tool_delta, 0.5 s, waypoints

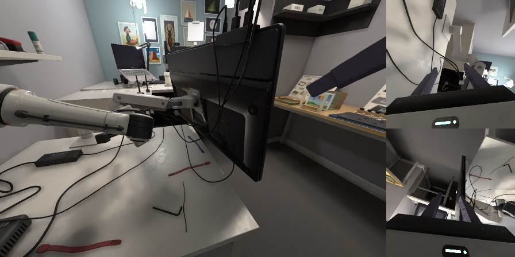R 251 29 247, -12 66 74, -93 18 -31, 56. L -274 224 487, -55 34 76, -40 -91 12, 85. Base. Head 7 26. Camera 400, 0 44 90, 100 0 0

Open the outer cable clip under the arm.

R500500500500500500500 L463504500517465436503 B500500500
